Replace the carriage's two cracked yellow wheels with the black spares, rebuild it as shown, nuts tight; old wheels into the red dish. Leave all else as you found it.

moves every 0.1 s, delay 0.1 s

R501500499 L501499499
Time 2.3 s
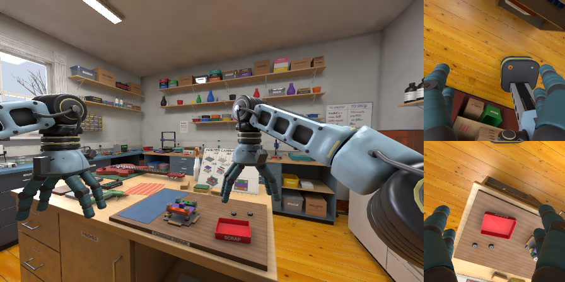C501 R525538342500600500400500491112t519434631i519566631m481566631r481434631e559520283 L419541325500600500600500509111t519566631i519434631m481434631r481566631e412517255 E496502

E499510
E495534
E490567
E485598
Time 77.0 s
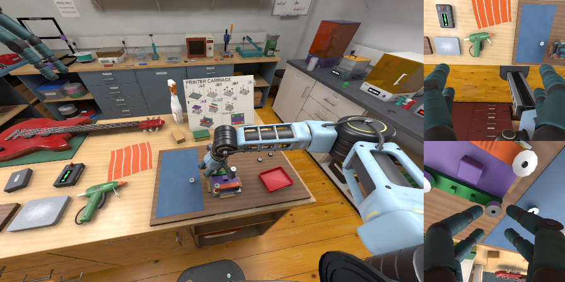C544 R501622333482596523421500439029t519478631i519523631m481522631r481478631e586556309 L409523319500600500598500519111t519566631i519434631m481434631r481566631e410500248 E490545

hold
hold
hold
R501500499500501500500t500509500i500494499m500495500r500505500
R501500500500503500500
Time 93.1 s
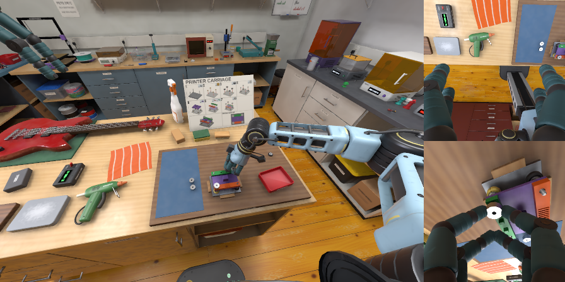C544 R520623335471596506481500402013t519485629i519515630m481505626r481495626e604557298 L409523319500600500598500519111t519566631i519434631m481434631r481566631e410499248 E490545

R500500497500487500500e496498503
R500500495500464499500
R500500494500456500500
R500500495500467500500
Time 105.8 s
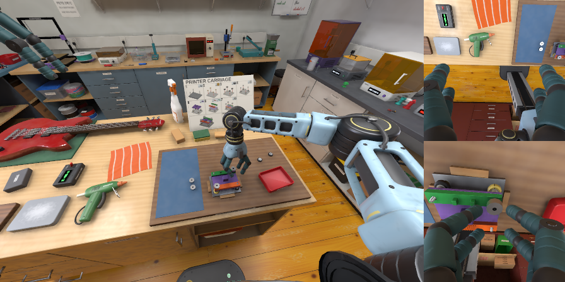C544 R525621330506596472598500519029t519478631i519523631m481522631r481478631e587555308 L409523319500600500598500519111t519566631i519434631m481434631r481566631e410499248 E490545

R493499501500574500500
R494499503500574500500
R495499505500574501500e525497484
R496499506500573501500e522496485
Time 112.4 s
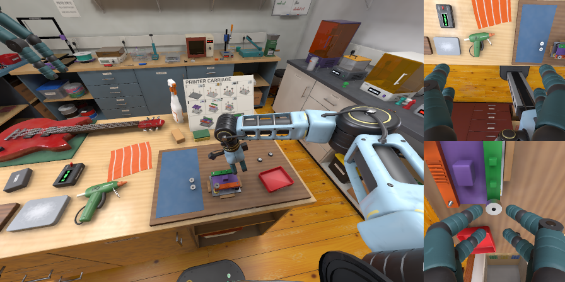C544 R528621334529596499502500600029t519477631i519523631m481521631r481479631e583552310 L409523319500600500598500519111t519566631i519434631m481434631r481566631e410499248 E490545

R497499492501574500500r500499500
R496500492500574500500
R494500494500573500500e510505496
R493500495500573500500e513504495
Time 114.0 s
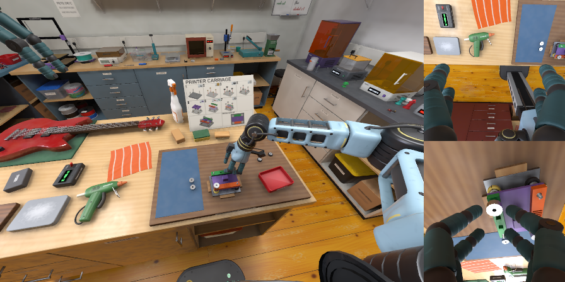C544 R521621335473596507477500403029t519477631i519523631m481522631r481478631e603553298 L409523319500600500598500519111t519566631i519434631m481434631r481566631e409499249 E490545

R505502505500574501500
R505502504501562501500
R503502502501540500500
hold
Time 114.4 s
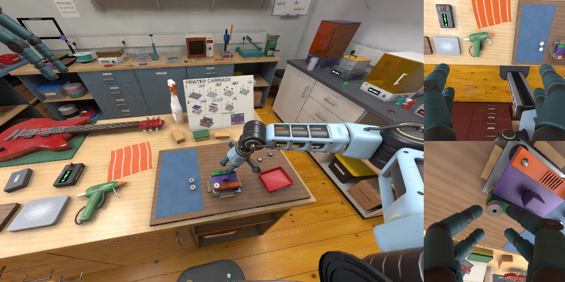C544 R522622337483596523419500441029t519477631i519523631m481522631r481478631e602553300 L409523319500600500598500519111t519566631i519434631m481434631r481566631e409500249 E490545

hold
hold
hold
hold
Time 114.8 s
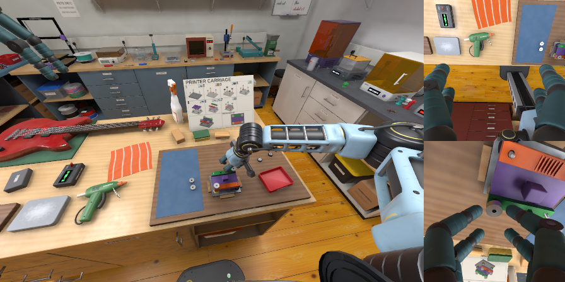C544 R522622338487596526410500455029t519477631i519523631m481522631r481478631e601554301 L409523319500600500598500519111t519566631i519434631m481434631r481566631e409500249 E490545

R501500499500501500500t500505500i500494500m500495500r500505500
R501501499500503501500t500510500
Rt500504500i500494500m500495500r500505500
Rt500504500i500494500m500495500r500505500
Rt500501500i500498500m500499500r500501500
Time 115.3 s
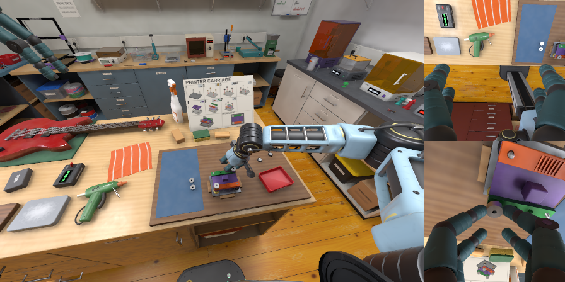C544 R523622338487596526409500458018t519483631i519518632m481517631r481483631e601554300 L409523319500600500598500519111t519566631i519434631m481434631r481566631e409500249 E490545

R500500499500497500500t500506498i500491496m500492497r500507497
R498500498500477500500t500511496i500483493m500485494r500514494
R496501496500454500500t500515494i500479490m500481491r500519491e507497495
R496500494500437500500m500487494r500514494
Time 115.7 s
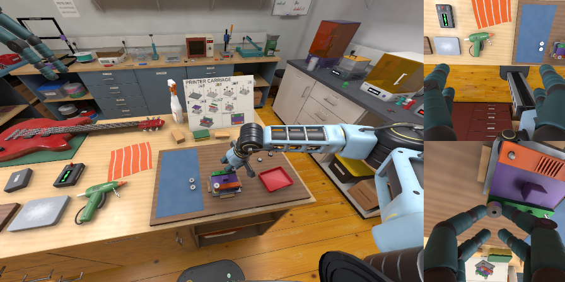C544 R522622338486596525412500452016t519484631i519516631m481510629r481490629e602554300 L409523319500600500598500519111t519566631i519434631m481434631r481566631e410500249 E490545

R496500492501429500500t499515494i500479490m500490495
R497499492501426501500
R498499491501425501500
R500499491500424501500
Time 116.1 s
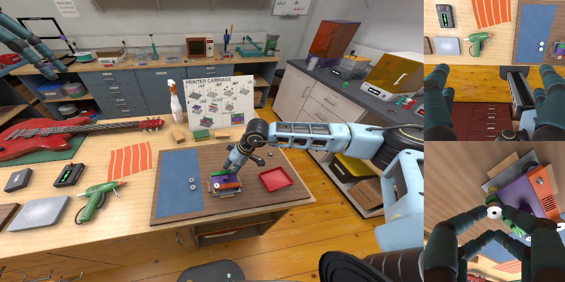C544 R521623335472596506479500402015t518485631i519516631m481505627r481494627e603554299 L409523319500600500598500519111t519566631i519434631m481434631r481566631e409500249 E490545

R502499491500425501500
R503500492500425501500e479502515
R505500492501425501500e475500517
R506499493501424501500
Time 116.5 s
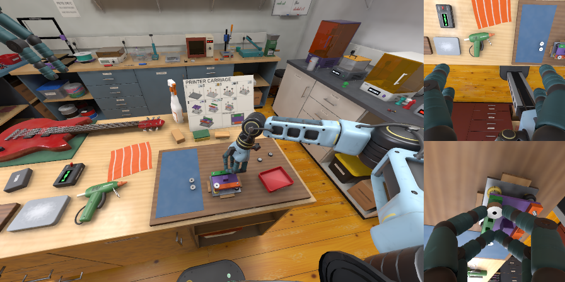C544 R521623332477596482559500419015t518485630i519516631m481505627r481494627e597555303 L409523319500600500598500519111t519566631i519434631m481434631r481566631e409500249 E490545

R507499495500424501500
R508499497500425500500
R508500498500425500500
R508500500500425500500
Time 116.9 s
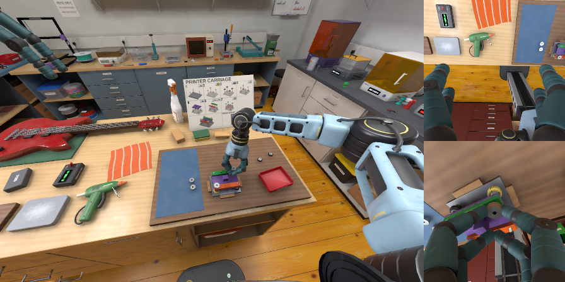C544 R524622330497596471600500492015t518485630i519516631m481505627r481494627e589555307 L409523319500600500598500519111t519566631i519434631m481434631r481566631e410499249 E490545

R508500502500425500500e479493509
R508499503500425500500e482492507
R507499505501425500500
R505500506501425499500t501514494i499478490
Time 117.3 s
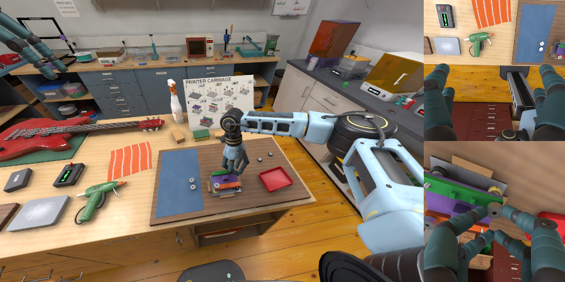C544 R527622331517596477579500562015t518485630i519516631m481505627r481494627e584554310 L409523319500600500598500519111t519566631i519434631m481434631r481566631e410499249 E490545

R504499507500425499500i499479490
R502499508500425499500i499478490
R500499508500425500500i499478490
R498500507500425500500i499479490
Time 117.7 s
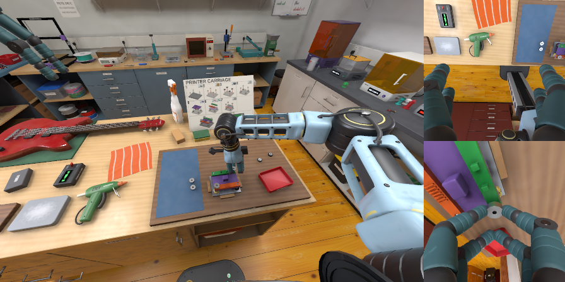C544 R528623334529596502495500600015t519485630i519516631m481505627r481494627e584551310 L409523319500600500598500519111t519566631i519434631m481434631r481566631e409500249 E490545

R497500507500425500500i499479490e516491493
R495500506500425499500i499479490
R494499504500429499500i499479491
R495499502501449499500i499479491
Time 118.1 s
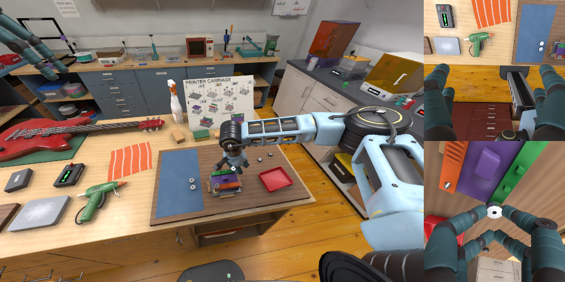C544 R527623337520596521428500570014t519485630i519516631m481505627r481494627e588549308 L409523319500600500598500519111t519566631i519434631m481434631r481566631e409500249 E490545

R497499501501472500500i499479491
R499500500500489500500i499478490
Ri499478490
Ri499478490
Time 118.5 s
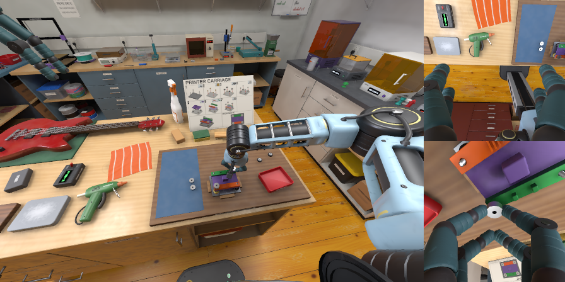C544 R526623338509596528405500531015t519485630i519516631m481506627r481494627e592548306 L409523319500600500598500519111t519566631i519434631m481434631r481566631e409500249 E490545

Ri499478490
Ri499479490
Rt500511496i499482493m500492496r500508496
R500499499500502500500t500504499i500493498m500497499r500503499
R501498499500506500500t500499500i500501500m500501500r500499500
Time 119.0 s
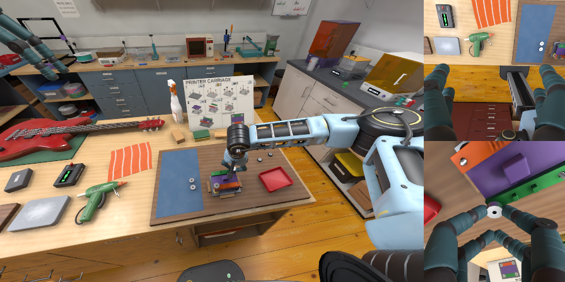C544 R526623338509596528405500531015t519485630i519516631m481506627r481494627e592548306 L409523319500600500598500519111t519566631i519434631m481434631r481566631e409500249 E490545

R502497498500524500500t500497500i500503500m500503500r500497500
R505496496500546500500t500496500i500505500m500505500r500495500
R505496494500562500500t500494500i500506500m500510502r500490502
R505496493501570500500i500504500m500511503r500489503
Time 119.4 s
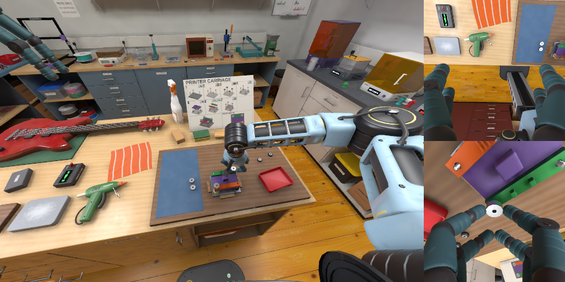C544 R527622337517596523420500560023t519481631i519520631m481510628r481490628e588549308 L409523319500600500598500519111t519566631i519434631m481434631r481566631e409500248 E490545

R504498492501572500500t499498500m500510503r500490503e481504508
R503499491500573500500m500507502
R501499490500574500500r500496501
R500499490500574500500
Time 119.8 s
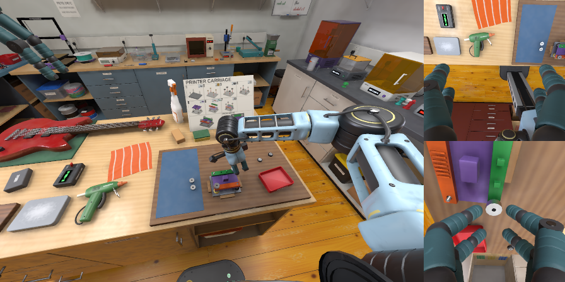C544 R528621335528596507478500598029t519477631i519523631m481520631r481480631e584550309 L409523319500600500598500519111t519566631i519434631m481434631r481566631e410500248 E490545

R498499491500574499500
R497499492500574500500m500501500
R495500493500574500500e508506497
R494500494500573500500e512505495
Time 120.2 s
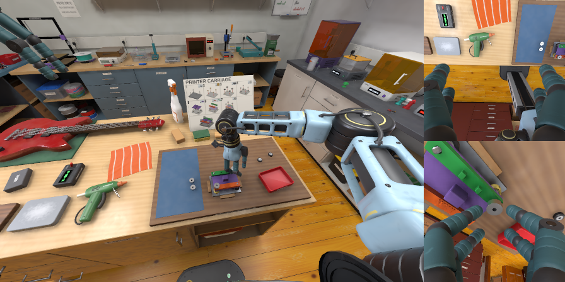C544 R528621332523596483558500581029t518478631i519523631m481522631r481478631e583553310 L409523319500600500598500519111t519566631i519434631m481434631r481566631e410500248 E490545

R493500496499573500500e516504493
R493499498499574500500e520503491
R493499500500574500500e523501489
R493499501500574500500
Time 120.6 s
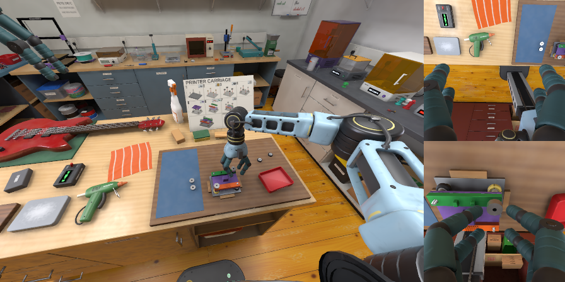C544 R524621330500596471600500501029t518478631i519523631m481522631r481478631e590554307 L409523319500600500598500519111t519566631i519434631m481434631r481566631e410500248 E490545

R493499502500574501500
R494499503500574501500
R495499505499574501500
R496499506499574501500
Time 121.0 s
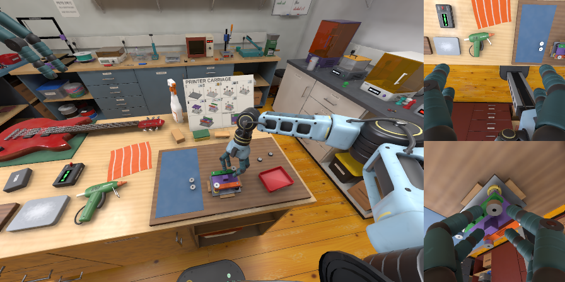C544 R522621332479596481567500426029t518478631i519523631m481522631r481478631e599554302 L409523319500600500598500519111t519566631i519434631m481434631r481566631e410499249 E490545

R498499507499574501500e516495488
R499499507500573501500e512493490
R501500506500573501500
R502499506500574501500
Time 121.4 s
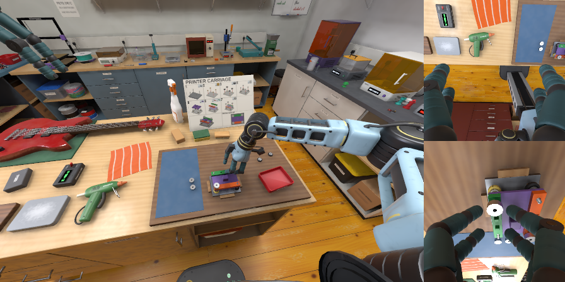C544 R521621335472596503490500400029t518478631i519523631m481522631r481478631e603553299 L409523319500600500598500519111t519566631i519434631m481434631r481566631e409500249 E490545

R504501505500574501500
R504502505500572501500
R504503503501553501500
R502501502501531501500
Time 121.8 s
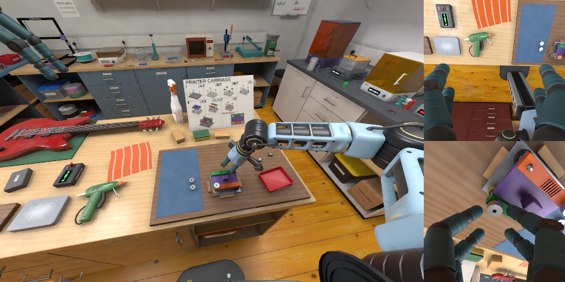C544 R522621337481596521427500432029t518478631i519523631m481522631r481478631e603553299 L409523319500600500598500519111t519566631i519434631m481434631r481566631e409500249 E490545

R501500500
hold
hold
hold
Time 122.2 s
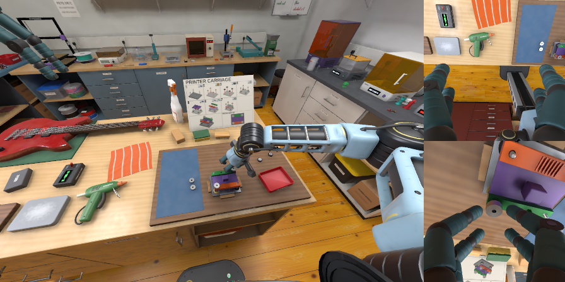C544 R523622338486595526411500454029t518478631i519523631m481522631r481478631e601553300 L409523319500600500598500519111t519566631i519434631m481434631r481566631e409500249 E490545

hold
R501500499500502499500t500504500i500495500m500495500r500505500
R501501499500503499500
R501501499500503499500t500504500i500495500m500495500r500505500
Rt500504500i500495500m500495500r500505500
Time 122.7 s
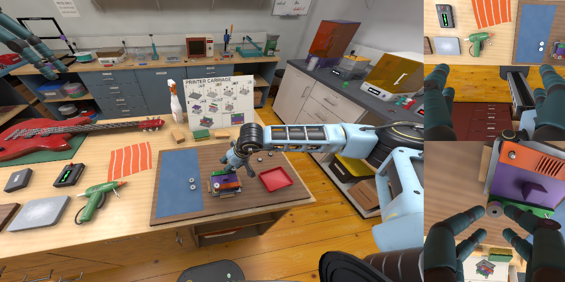C544 R523622338488596527410501456021t518482631i519519631m481518631r481482631e601553300 L409523319500600500598500519111t519566631i519434631m481434631r481566631e409500249 E490545

Rt500504500i500495500m500495500r500505500
R500499499500497500500t500502500i500499500m500498500r500501500
R498500497499477500500t500504498i500491496m500493497r500507497e504496498
R496500496499455500500t500509496i500483493m500486494r500514494
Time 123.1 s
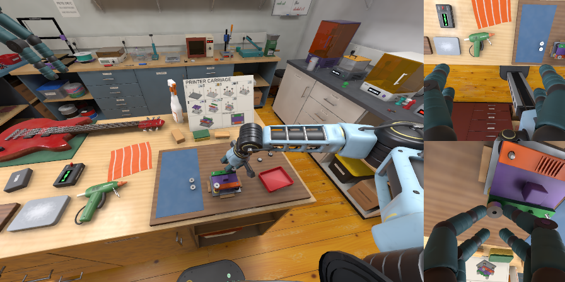C544 R523622338487596526411501455018t518483631i519517632m481514631r481486631e601553301 L409523319500600500598500519111t519566631i519434631m481434631r481566631e410500249 E490545

R496500494499438500500t500513494i500478490m500482491r500518491
R496500493500430501500i500480491
R497499492500427501500t500513495i500479491m500489495r500511495
R498499491500426501500r500511495
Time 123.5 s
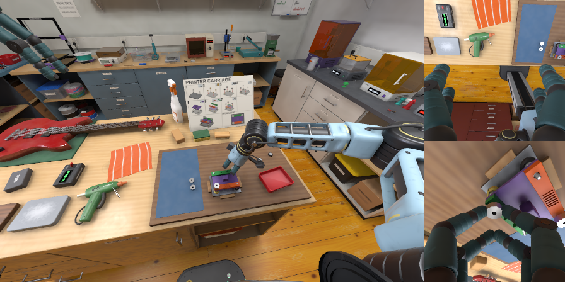C544 R521623335474596509468500405015t518485630i519516631m481506627r481494627e603553299 L409523319500600500598500519111t519566631i519434631m481434631r481566631e409500248 E490545

R500499491500426501500e490503508
R502499491500426501500e484501512
R503499491500426501500
R505499492500426501500
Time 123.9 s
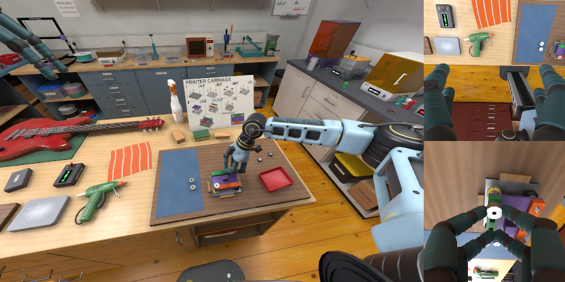C544 R521623332476596486549499413015t518485630i519516631m481506628r481494628e599554302 L409523319500600500598500519111t519566631i519434631m481434631r481566631e410500248 E490545

R506499493500426501500
R507499495500426501500
R508499496499426500500
R508499498499426500500e472496514
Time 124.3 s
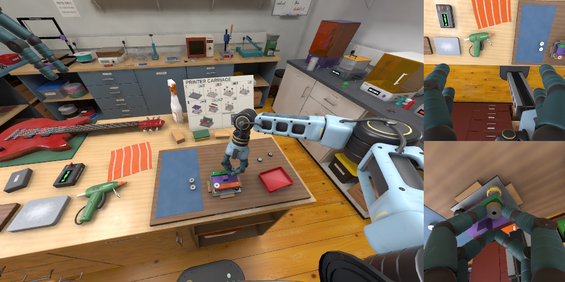C544 R524622330494596472598500478015t518485630i519515631m481506628r481494628e591555306 L409523319500600500598500519111t519566631i519434631m481434631r481566631e409500248 E490545

R508499500500426500500
R508499501500427500500
R508499503500427500500
R507499504500426500500
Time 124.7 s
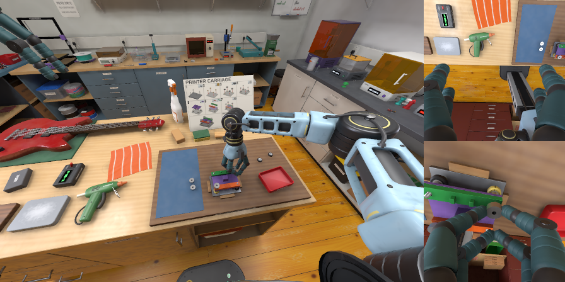C544 R527622331517596476582500558015t518485630i519515631m481506628r481494628e584553309 L409523319500600500598500519111t519566631i519434631m481434631r481566631e410500248 E490545

R506499506500426500500
R504499506500426500500
R502499507499427499500e500491500
R501498507499427499500e505490498
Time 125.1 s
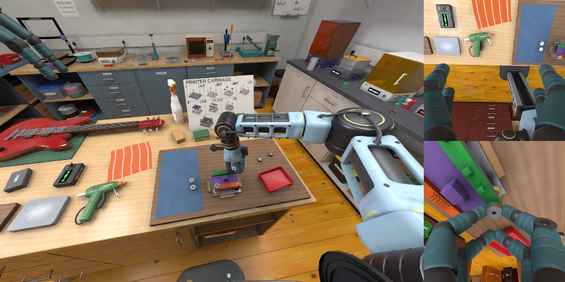C544 R528622334529596497512500599015t518485630i519515631m481506628r481494628e583552310 L409523319500600500598500519111t519566631i519434631m481434631r481566631e410500248 E490545

R499498507500426499500e510490496
R497498507500426500500e514492494
R496497506500426500500e520492491
R495496504499431500500e521492490
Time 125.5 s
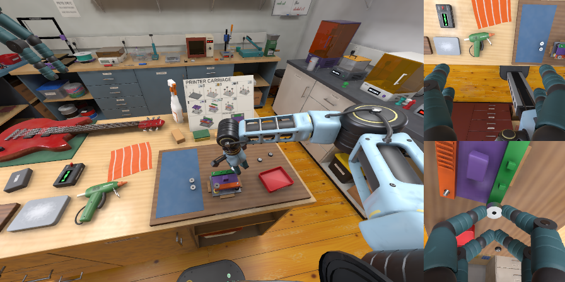C544 R527622337522596519434500575015t518485630i519515631m481506628r481494628e587549308 L409523319500600500598500519111t519566631i519434631m481434631r481566631e410500248 E490545

R496493502500450500500
R497489500500474500500
R494486496500501500500
R488484490500522500500
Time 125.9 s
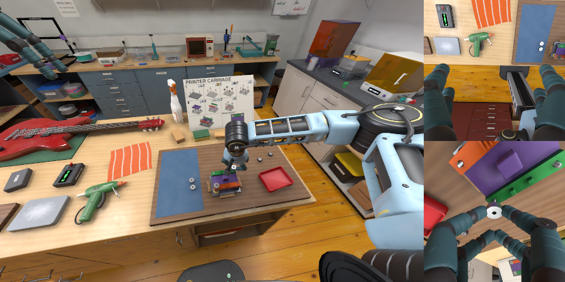C544 R526619337513596526410500543015t518485630i519515631m481506628r481494628e591546306 L409523319500600500598500519111t519566631i519434631m481434631r481566631e409500249 E490545

R477486482500541500500
R467490475500554500500
R458495469500564500500
R453497465500569499500
